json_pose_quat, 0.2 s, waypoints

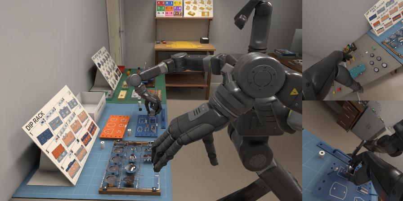R 394 -333 66, -1 0 -100, -100 4 1, 24, tips 15 27 124, 24 65 125, 7 65 125, -10 43 56, -22 42 51. L 305 473 371, 0 0 -100, -100 0 0, 96, tips 15 12 123, 21 -106 124, 4 -106 125, -13 -107 122, -28 -104 102. Base. Camera 365 869 687, 3 -91 -42, -100 -3 0
{"right": {"position": [0.394, -0.333, 0.066], "rotation": [0.001, 0.693, -0.721, -0.003], "gripper": 0.024, "thumb": [0.015, 0.027, 0.124], "index": [0.024, 0.065, 0.125], "middle": [0.007, 0.065, 0.125], "ring": [-0.010, 0.043, 0.056], "little": [-0.022, 0.042, 0.051]}, "left": {"position": [0.305, 0.473, 0.371], "rotation": [0.001, -0.708, 0.707, -0.002], "gripper": 0.096, "thumb": [0.015, 0.012, 0.123], "index": [0.021, -0.106, 0.124], "middle": [0.004, -0.106, 0.125], "ring": [-0.013, -0.107, 0.122], "little": [-0.028, -0.104, 0.102]}, "base": [0.000, 0.000, 0.000]}

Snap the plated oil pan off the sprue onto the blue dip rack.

{"right": {"position": [0.394, -0.340, 0.048], "rotation": [0.001, 0.707, -0.707, -0.002], "gripper": 0.008, "thumb": [0.016, 0.038, 0.122], "index": [0.023, 0.060, 0.124], "middle": [0.006, 0.060, 0.123], "ring": [-0.010, 0.043, 0.055], "little": [-0.021, 0.042, 0.051]}}
